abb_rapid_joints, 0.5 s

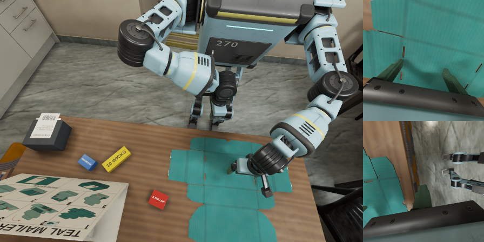R joints 125 25 -112 119 -91 70 -5, 390 -80 867, -1 -1 -100, -99 -13 1, 0. L joints 110 5 -101 52 92 -78 47, 618 53 826, -1 0 -100, 0 -100 0, 100. Torso joints 411. Base. Camera 782 -209 1497, -48 -1 -87, -10 99 4
T_ROB_R: MoveAbsJ [125.3,25.0,-112.4,118.7,-91.1,70.3,-5.2], vmax, fine, tool0;
T_ROB_R: g_MoveTo 0.0;
T_ROB_L: MoveAbsJ [109.8,5.1,-100.7,51.9,92.2,-77.5,47.1], vmax, fine, tool0;
T_ROB_L: g_MoveTo 100.0;
Set_torso [411.2];
Set_base [0.0,0.0,0.0];

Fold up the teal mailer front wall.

T_ROB_R: MoveAbsJ [121.8,24.1,-114.8,116.8,-95.0,68.0,2.0], vmax, fine, tool0;
T_ROB_L: MoveAbsJ [107.7,3.7,-101.2,48.7,91.5,-75.6,45.6], vmax, fine, tool0;
Set_base [0.0,-0.1,0.0];
